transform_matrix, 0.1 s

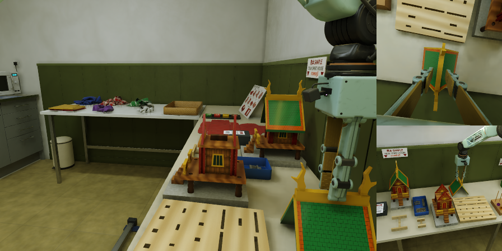R 320 -846 172, 0 0 -100, 100 -1 0, 40. Camera -219 -596 427, 96 14 -23, 15 -99 0
matrix: 0.009 1.000 0.000 0.320 1.000 -0.009 0.002 -0.846 0.002 0.000 -1.000 0.172; gripper: 0.040

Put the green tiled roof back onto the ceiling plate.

matrix: 0.009 1.000 0.001 0.320 1.000 -0.009 -0.007 -0.846 -0.007 0.001 -1.000 0.157; gripper: 0.000
